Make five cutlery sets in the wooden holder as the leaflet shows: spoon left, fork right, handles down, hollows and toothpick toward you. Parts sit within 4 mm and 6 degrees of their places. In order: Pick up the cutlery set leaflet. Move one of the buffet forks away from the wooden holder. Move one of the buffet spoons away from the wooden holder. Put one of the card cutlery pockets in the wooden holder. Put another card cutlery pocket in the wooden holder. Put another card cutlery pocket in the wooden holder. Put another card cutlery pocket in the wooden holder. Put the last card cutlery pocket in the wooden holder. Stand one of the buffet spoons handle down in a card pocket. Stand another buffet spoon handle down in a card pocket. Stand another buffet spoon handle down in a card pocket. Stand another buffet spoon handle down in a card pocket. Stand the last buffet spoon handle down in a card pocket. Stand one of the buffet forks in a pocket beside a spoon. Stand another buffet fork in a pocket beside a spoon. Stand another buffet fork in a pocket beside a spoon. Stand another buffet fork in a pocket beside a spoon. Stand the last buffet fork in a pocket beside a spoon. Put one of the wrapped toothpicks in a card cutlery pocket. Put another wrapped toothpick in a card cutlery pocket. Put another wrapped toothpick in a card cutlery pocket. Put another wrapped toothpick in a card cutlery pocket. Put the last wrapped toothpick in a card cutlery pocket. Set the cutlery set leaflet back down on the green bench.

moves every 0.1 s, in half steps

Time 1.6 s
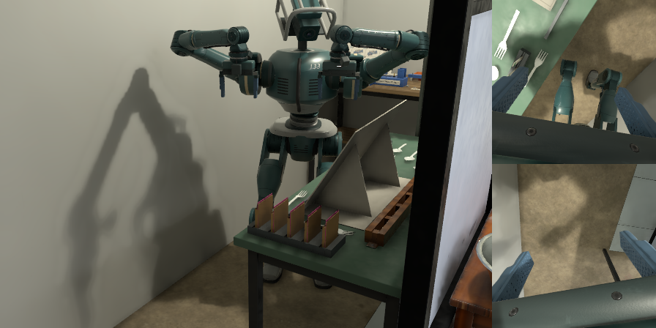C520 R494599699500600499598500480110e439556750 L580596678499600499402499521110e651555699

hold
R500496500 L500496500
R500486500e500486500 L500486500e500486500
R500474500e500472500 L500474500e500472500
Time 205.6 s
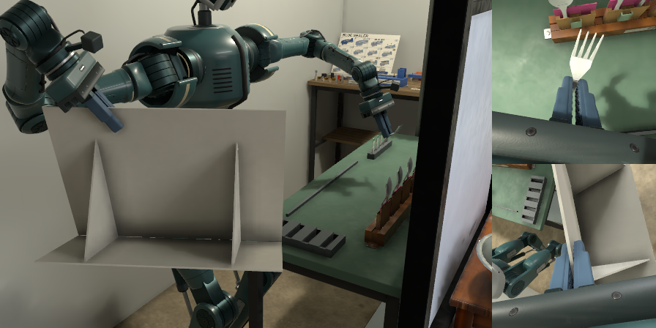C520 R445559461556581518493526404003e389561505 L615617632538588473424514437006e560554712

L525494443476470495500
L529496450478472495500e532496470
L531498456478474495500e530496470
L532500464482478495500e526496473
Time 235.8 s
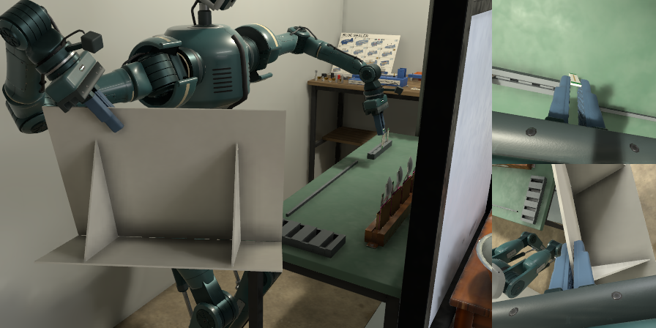C520 R445559461556581518493526404003e389561505 L621628675523596485445500416012e548552721

L480492397
L480492399500500502500
L482492399
L482492397
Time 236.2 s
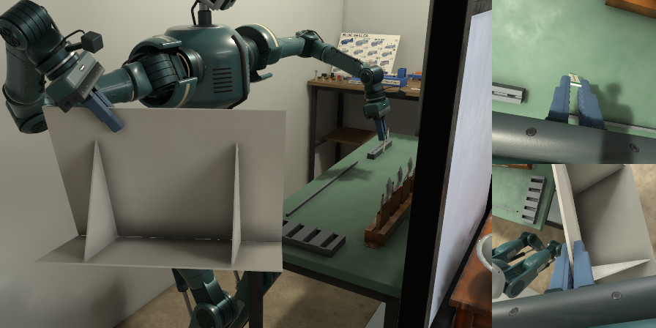C520 R445559461556581518493526404003e389561505 L616626653523596485445500417012e556555715

L482492397e553512457
L480492397500502500500e553510451
L482492397e553508445
L482494397
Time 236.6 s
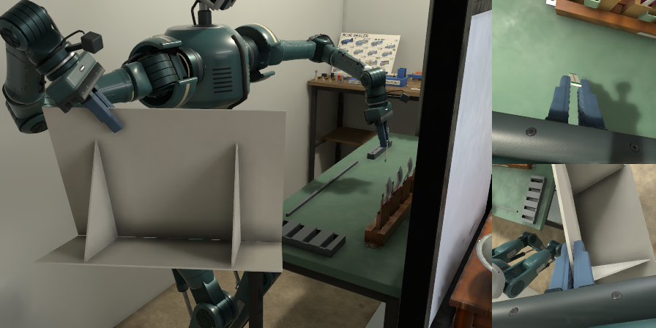C520 R445559461556581518493526404003e389561505 L612624630523596485444500417012e567558704

L484492397
L486494397
L486494397
L486494397
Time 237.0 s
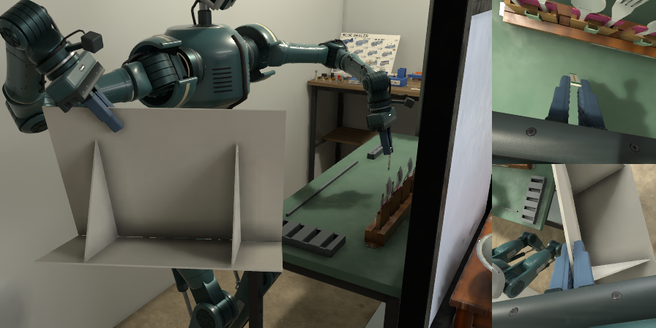C520 R445559461556581518493526404003e389561505 L609623607522596485444500417012e578561687

L488494395
L494494399e529504410
L497494406e523498409
L504496426
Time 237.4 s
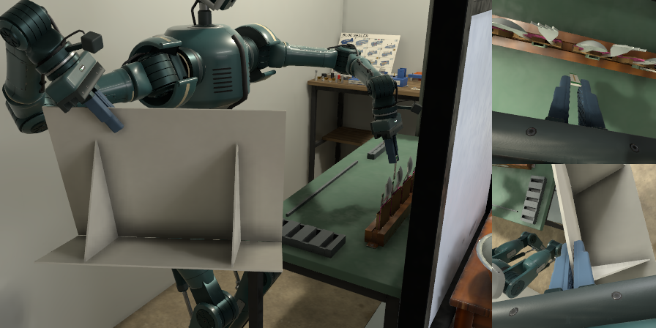C520 R445559461556581518493526404003e389561505 L607622586522596485444500417012e584562668

L509498448
L507498474498502500500
hold
hold
